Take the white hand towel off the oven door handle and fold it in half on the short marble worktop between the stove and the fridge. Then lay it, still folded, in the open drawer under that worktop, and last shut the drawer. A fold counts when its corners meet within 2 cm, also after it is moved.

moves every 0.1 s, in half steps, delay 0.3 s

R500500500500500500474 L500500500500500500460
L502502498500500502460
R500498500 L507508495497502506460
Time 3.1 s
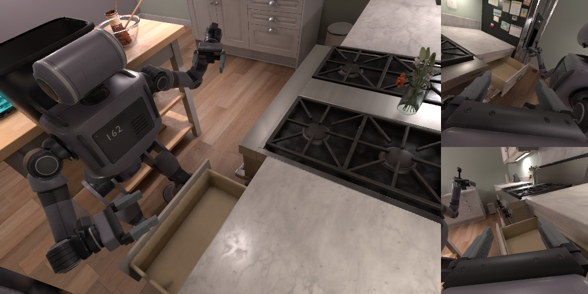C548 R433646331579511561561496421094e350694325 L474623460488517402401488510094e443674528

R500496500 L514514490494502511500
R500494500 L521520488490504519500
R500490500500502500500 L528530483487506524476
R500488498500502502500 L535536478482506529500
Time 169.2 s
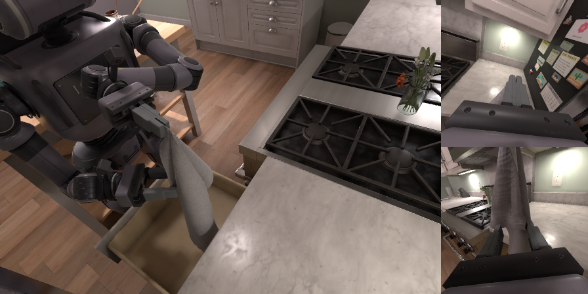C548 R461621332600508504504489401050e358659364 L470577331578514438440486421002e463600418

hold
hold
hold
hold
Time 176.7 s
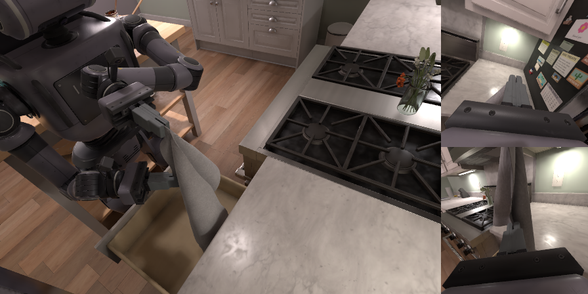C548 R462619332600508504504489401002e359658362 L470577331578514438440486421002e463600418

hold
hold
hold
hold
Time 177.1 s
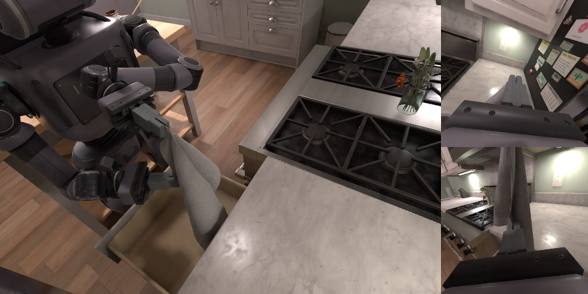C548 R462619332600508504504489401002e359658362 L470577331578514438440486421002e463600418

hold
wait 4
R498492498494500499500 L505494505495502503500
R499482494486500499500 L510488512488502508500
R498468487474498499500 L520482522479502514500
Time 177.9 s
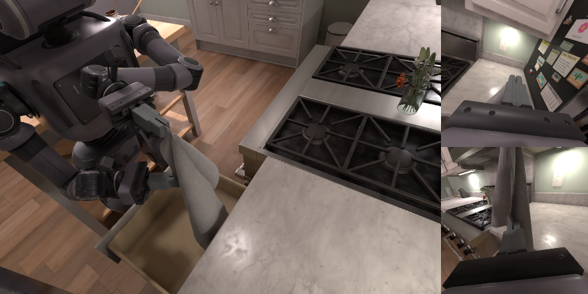C548 R462619332600508504504489401002e359658362 L470577331578514438440486421002e463600418

R497456481464498499500 L527476529472502519500
R498448479458500498500 L530470534467502522500
R498446479455500500500 L532468536465502524500
R498444479453500499500 L534468537465502526500
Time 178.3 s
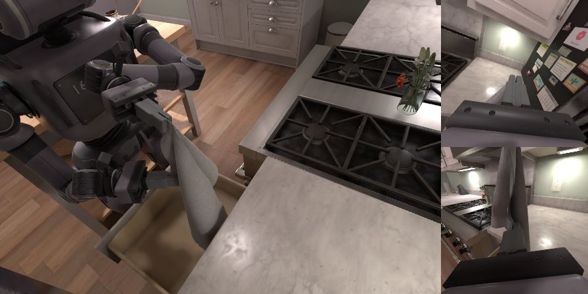C548 R462616331600507503505479402002e360658358 L472574334576513436440476424002e465602420

R500440478453500499500 L535470533465502526500
R508436481453500499500 L535472529465502526500
R514430482455502500500e538458440 L536474527464502528500
R517426485455502502500e543452443 L536476523464504530500
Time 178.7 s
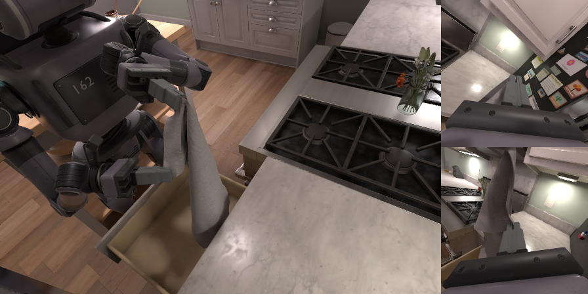C548 R462604326600508501505449414002e363654345 L478568341573509432445448434002e468607426

R517424485455502502500 L537476521464504530500
R519424485455502502500 L537478521464504528500
R521422486453502499500 L537478519464504528500
R527418485453502499500 L538478513464504528500
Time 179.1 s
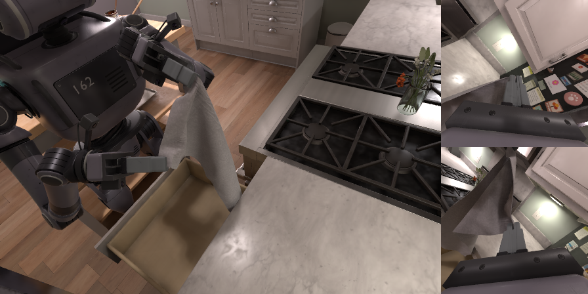C548 R464589322600508498505423436002e370645331 L485562347570505429458423453002e469612429

R532416484455502500500e542426461 L540478505464504528500
R536414482457502500500e544422470 L541476498464504528500
R540416483460502499500 L542476492467506526500
R541426479466502498500 L543476486474504522500
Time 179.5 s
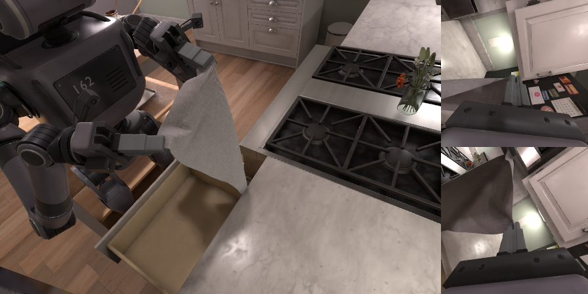C548 R469572319600507494504406466002e378631319 L493558351567500426474406477002e468616431

R543440476476502500500 L544476480481504515500
R544456472488500500500 L543476476
R542470473496500499500 L541478475496500501500
R532482480 L531482477
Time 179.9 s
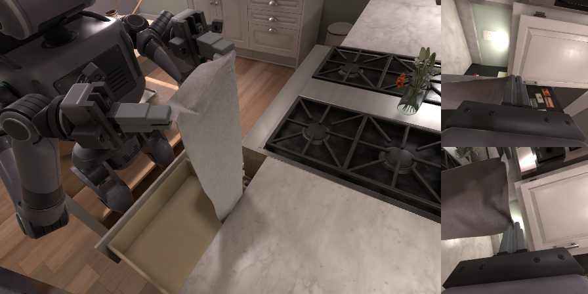C548 R477555315599504490504400494002e386614314 L502553349565495424492400501002e466617429

R521490486 L519488483500500500500
R509496494 L509494494
hold
hold
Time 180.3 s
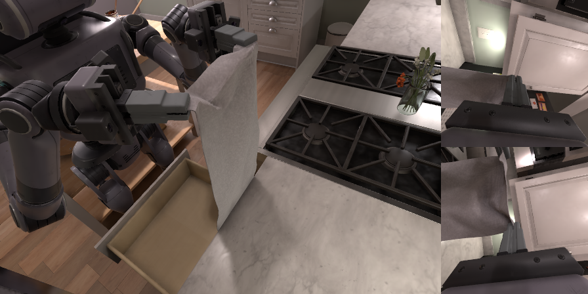C548 R486548309599504490504400499002e391605313 L511548344565493424495400506002e467611427

hold
R500500500
hold
hold
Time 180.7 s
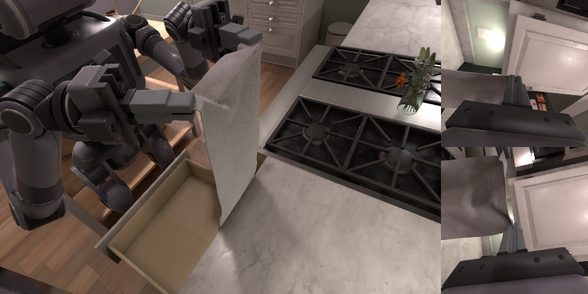C548 R487547308599504490504400499002e391604313 L512547344565493424495400505002e468610426

hold
hold
hold
hold
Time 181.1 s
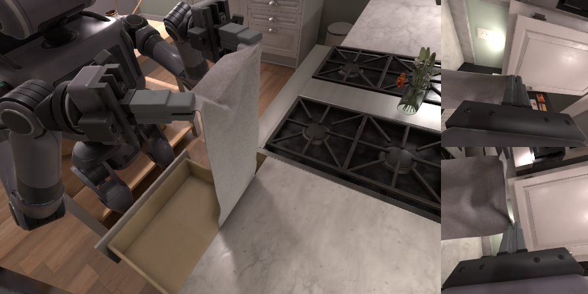C548 R487547308599504490504400499002e391604313 L512547344565493424495400505002e468610426

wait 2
R498500502 L498500502
R493500505 L493500505
R486500508 L488500510e493510497
R482500511 L484500511
R479500512e498510502 L479500512
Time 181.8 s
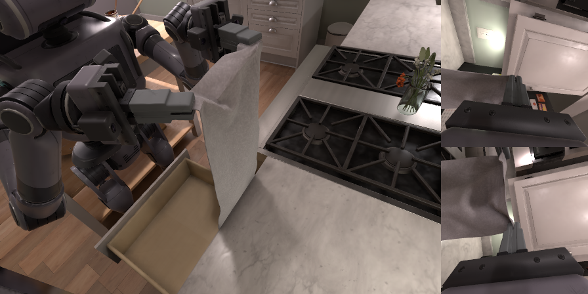C548 R487547309599504490504400499002e391604313 L512547344565493424495400505002e468610426

R479500514 L479500514
R481500515 L481500515
R481500513 L483500513
R486500510 L486500510
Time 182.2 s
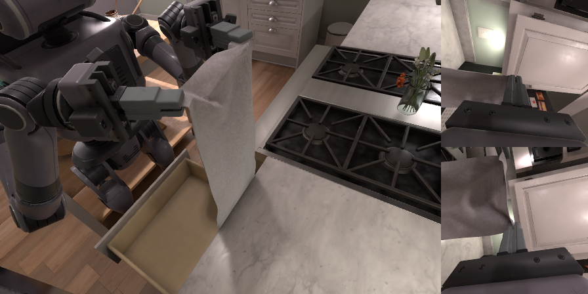C548 R483547311599504490504400499002e390606313 L508547346565493424495400505002e467612426

R491500506 L491500506
R495500503 L495500503
hold
hold
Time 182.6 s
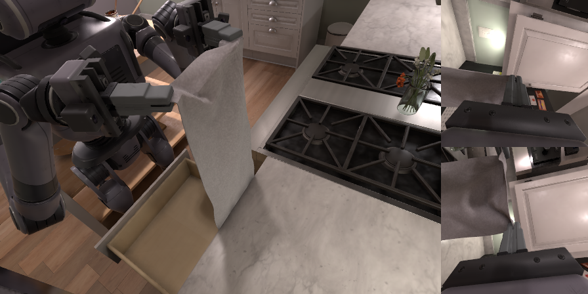C548 R479547313599504490504400499002e389607313 L505547349565493424495400505002e466613427

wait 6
R502496500
R502492498 L502502500
R502490498 L502504498
R502490498 L504504499
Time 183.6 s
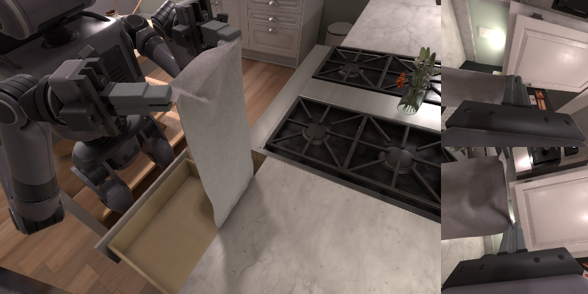C548 R479547314599504490504400499002e389608313 L504547349565493424495400505002e466613427

R502490498 L503504496
R502492498 L502504498
hold
R500498500
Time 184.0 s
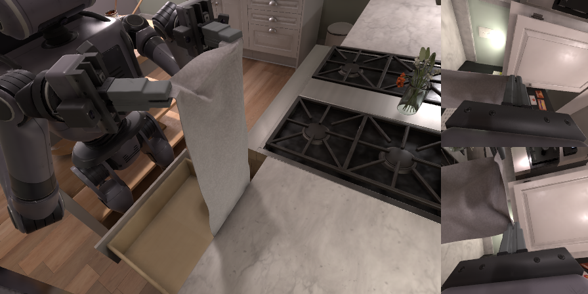C548 R480545313599504490504400499002e390606313 L505548349565493424495400505002e466614427

hold
hold
hold
hold
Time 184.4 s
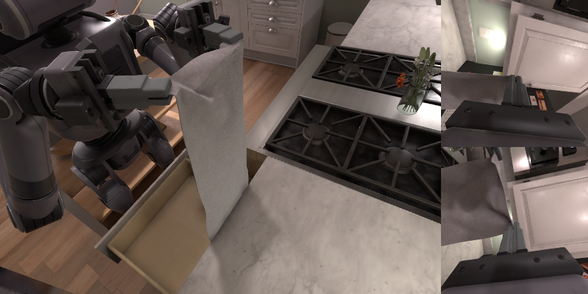C548 R480544313599504490504400499002e390605313 L505549348565493424495400505002e466614427

hold
hold
hold
hold
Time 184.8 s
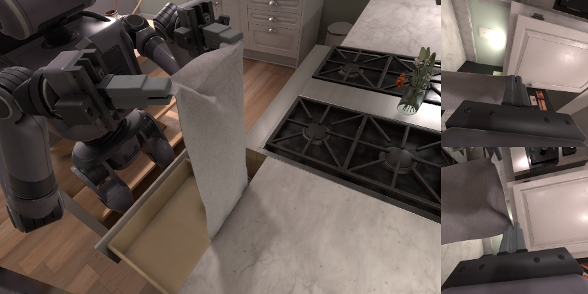C548 R480544313599504490504400499002e390605313 L505549348565493424495400505002e466614427

hold
hold
hold
hold
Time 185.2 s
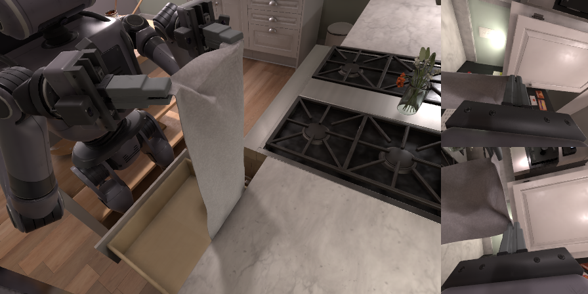C548 R480544313599504490504400499002e390605313 L505548348565493424495400505002e466614427

hold
hold
hold
R507500495 L507498495
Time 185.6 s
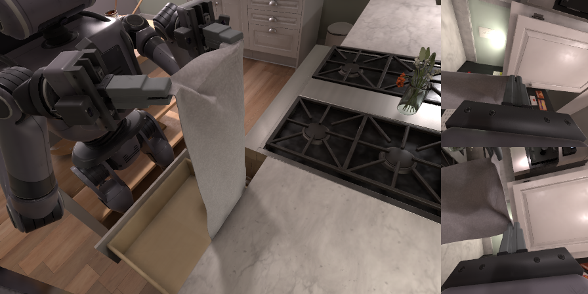C548 R480544313599504490504400499002e390605313 L505548348565493424495400505002e466614427

R516498489 L516496489
R530498483498500498500 L530494481498500500500
R541496477499500496500 L539494475
R548496472499500496500 L546494470
R551498469 L549496468498500500500
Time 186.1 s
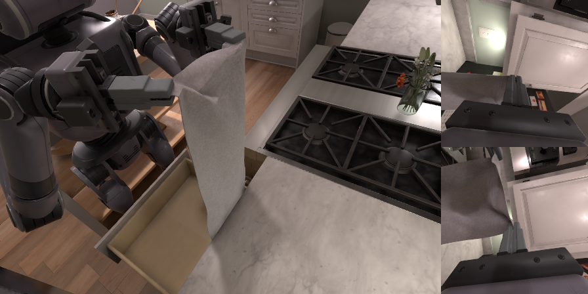C548 R481544312599504490504400499002e391604313 L507548347565493424495400505002e466613427

R553506467498500498500e519488516 L551506465
R555518466 L554516463
R557532466 L556530464500498498500
R557542466500502498500 L556540464500496500500
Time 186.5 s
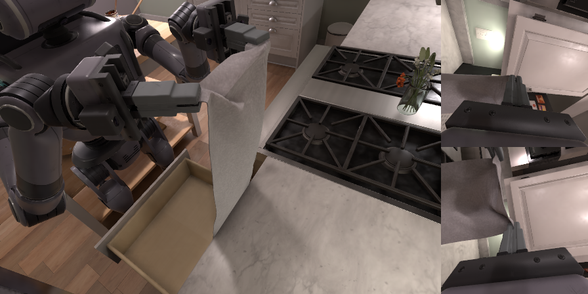C548 R491543306599501490501400500002e394601314 L516547342565492424495400506002e468608426

R555552466 L554552463
R553560467500504500500 L553560465500498500500
R551566469 L551566467502498500500
R548570470500504502500 L547568468502498502500
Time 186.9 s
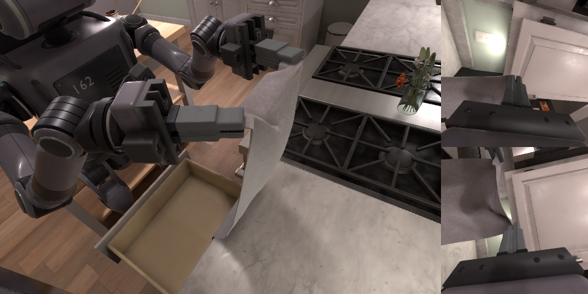C548 R503549299599500490500400500002e398599318 L528553334566492425495400506002e468604424

R544572472500504502500 L542572471504500503500
R541574475500504502500 L537576476505500505500
R536580480499502504500 L530580481505500505500
R528586483499502504500 L521582486505500505500
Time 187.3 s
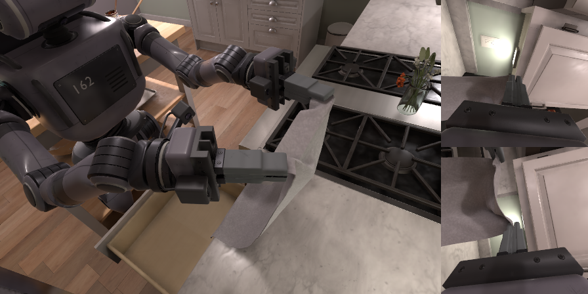C548 R514563292599501487501400500002e401598321 L539566327567493426495400506002e467602422

R516592489 L514588490507500505500
R509596494500502502500 L509592496507500507500
R505598497 L504592499505498507500
R502596498499500504500 L500590502505498505500
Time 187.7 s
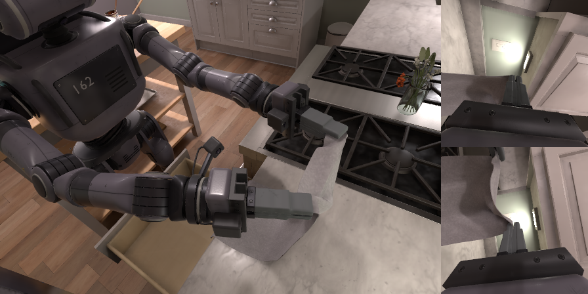C548 R522580287599503485503400500002e404597325 L546583323567497426498400502002e465598420

R495594503501498506500 L491586504507500505500
R486588510500498510500e487550506 L488580510509500508500
R472586517501496516500e469570494 L476578518512498512500
R461578523503494519500 L463574524514498515500
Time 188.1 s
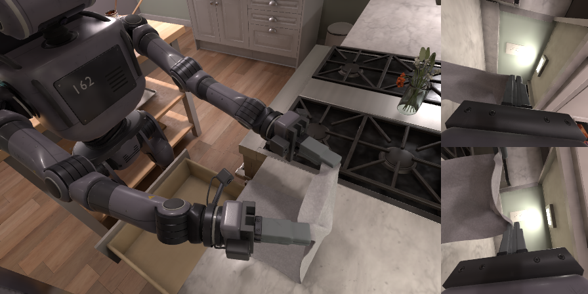C548 R523601286599504485504400499002e405603328 L547603323567503426502400498002e463602418

R449574531502494521500 L454572530515496515500e478584532
R444570536502494521500 L449568531515496515500e469576527
R440566538503496519500 L449564535514494513500e465568526
R440560536503498517500 L451560536512494512500
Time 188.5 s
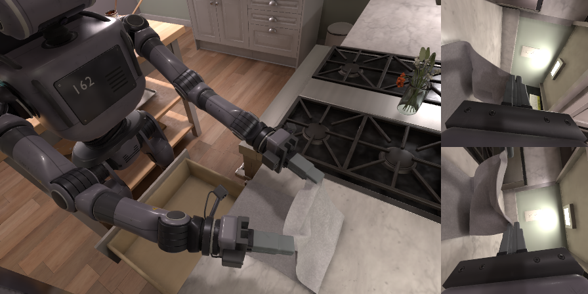C548 R518619290598515487515401498002e399616328 L542620326567515428510401489002e461616423

R442554536501500514500 L449556533510494510500
R445550534502500513500 L451550532508496510500
R449542531502500509500 L454542530505498507500
R454534530501500506500 L458534529503498505500
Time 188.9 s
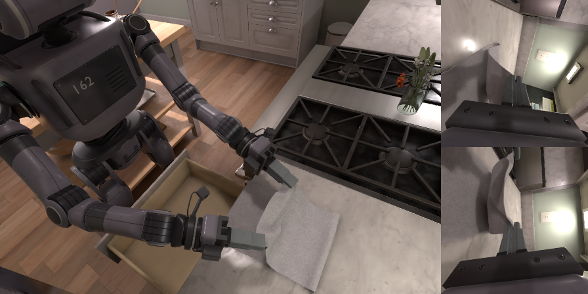C548 R505634297595529490529404497002e386631326 L530634333568529432521404480002e454631429

R456530528e458536517 L458530527
R456528526e458534519 L461528525502500502500
R458526527502500502500e461530515 L463528526504500503500
R461524525e463524513 L465524524
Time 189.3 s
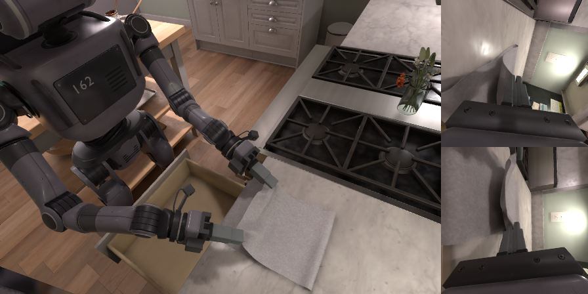C548 R494643304593535490535406496002e375640328 L520644340567535435526406476002e447641435

R470520519e472516511 L472518517
R482512511500500502500e482508507 L484512511
R493506505e493504503 L493506505
R498502502e498502500
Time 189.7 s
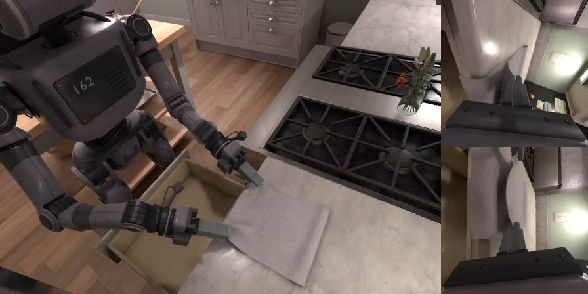C548 R485649310592537490537407496002e367647332 L511649345567537436527407474002e440648441

Re500500498 L500500500
hold
hold
R495504503 L495502505
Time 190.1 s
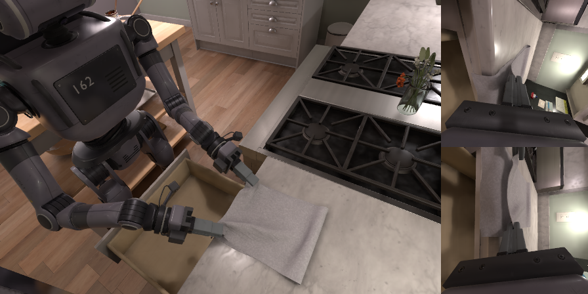C548 R483650312592538490537407496002e364648333 L509651346567537436527407474002e438649442

R489506506 L490506510
R479510512 L483512517
R475516516 L478516520
R477516516 L476516520
R479514512 L480514519
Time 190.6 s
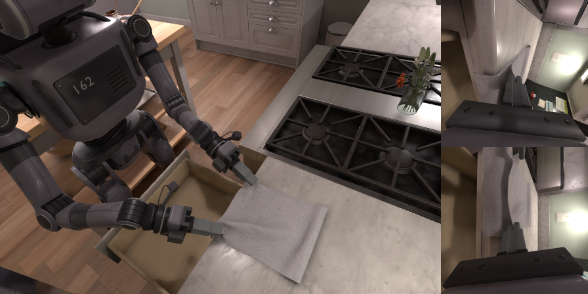C548 R482651312592538490537407496002e363649333 L508651347567537436527407474002e438650443

R484512507 L487512514
R491508504 L492508509
L495502503500498502500
hold
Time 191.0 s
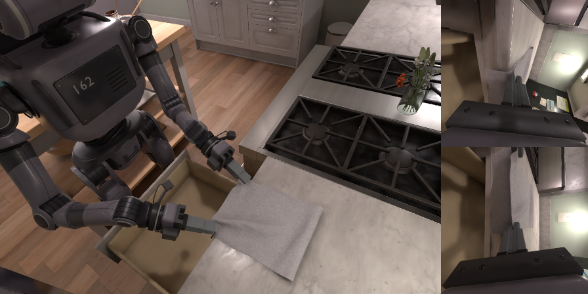C548 R477654316592538490537407496002e358651335 L503655351567537436527407474002e434653448

hold
hold
hold
hold
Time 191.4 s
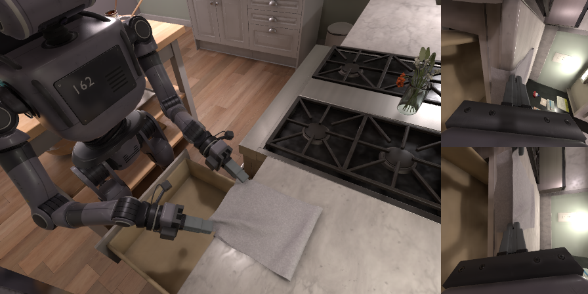C548 R476655316592538490537407496002e356651336 L502655353567537436527407475002e432654449

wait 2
R498496502 L498496502
R498490502 L495490503
R495486503 L493486507
R495486503 L491486506
R493498505 L491498506
R493510505 L491510506
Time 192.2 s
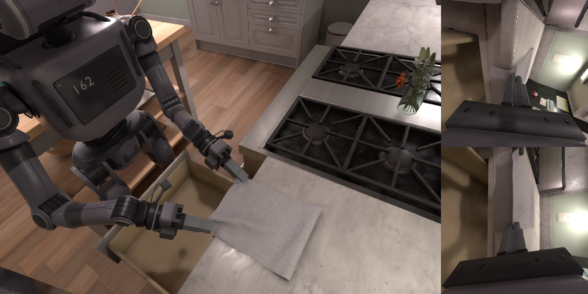C548 R475654316592538490538407496002e356651335 L501654353567537436527407475002e432654449

R493514505 L493514507
R495512503 L493512505
R498508502 L495508503
hold
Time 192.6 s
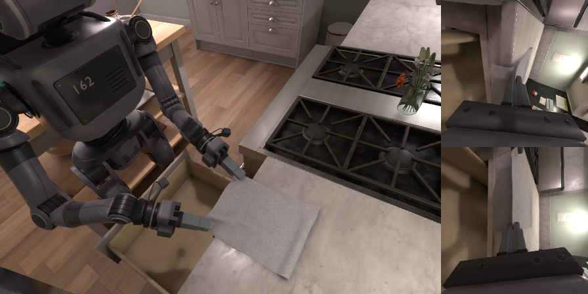C548 R474653317592538490537407496002e355652336 L499654354567538436527407474002e431655450

hold
hold
hold
hold
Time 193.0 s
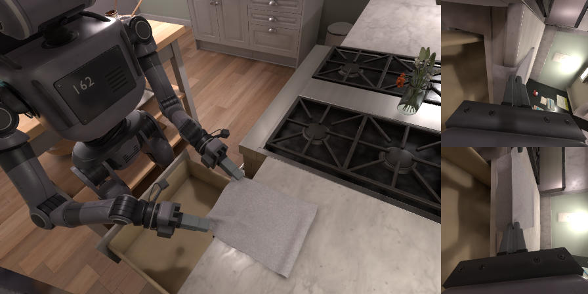C548 R473655318592538490537407496002e354652336 L498656355567537436527407474002e430655451

R507488495 L507490493500500498500
R516476491500500498500 L517476487498500498500
R530458481499500494500e532488490 L531458477496500497500
R541442475500500492500e543482486 L540442469495500495500
R548426470500500490500e553474477 L545426466491502492500
R549416468498500487500e554470473 L547414466490504490500
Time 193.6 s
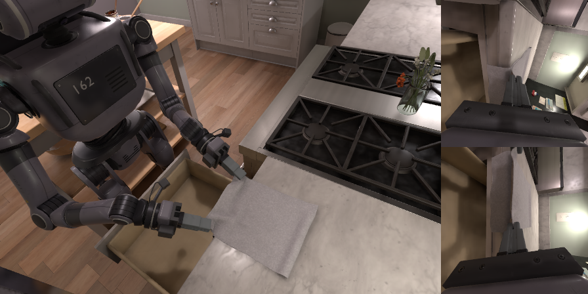C548 R476652316593537490536407496002e356651335 L501652353568536436526407475002e431654450

R549402468499500486500e554464473 L547404466488504488500
R546394470499500486500e555458476 L547396466488504488500
R544390470497500485500e555454476 L545390468486504485500
R542390469497500485500e553452477 L542390469486504485500
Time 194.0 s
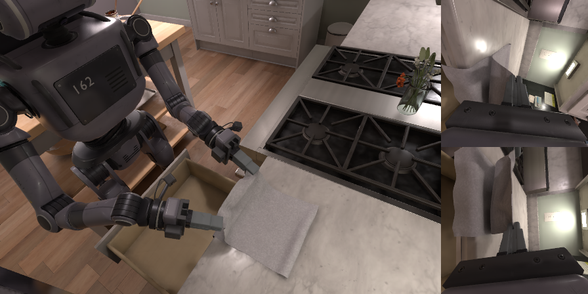C548 R486635310595528490528404497002e366646331 L511636346569527433520404481002e440649442

R538386472499500486500e553450479 L535388474488506488500
R530384479499500486500e548448483 L528386479488506490500
R521382488498500487500e541448485 L521384488488504490500
R514380490498500489500e539444485 L514382492490502490500
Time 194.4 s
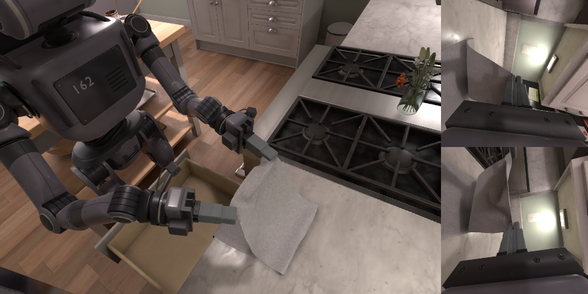C548 R495612303598518490518402498002e378637326 L521612339569514429510401490002e451639435

R509380494500500490500e537442487 L509384494492502490500
R507380495500500490500e535440488 L505386495490504490500
R503386496498500489500e530442489 L500392498491504492500
R498394502498500491500e526444491 L497398504493502495500
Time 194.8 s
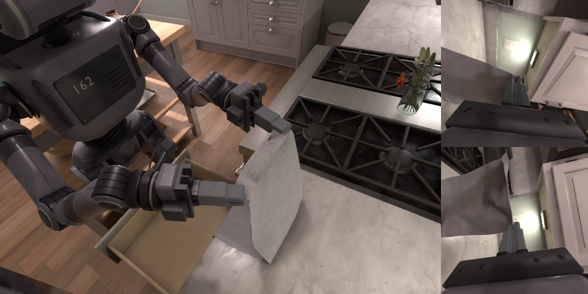C548 R500586300599509490509400499002e388625322 L525587336567503426502400498002e459627430

R493402507499500494500e523446494 L491404506493502495500
R488406508 L486412508495502495500
R486416510499500496500 L486420510495502495500
R486428510 L486428510
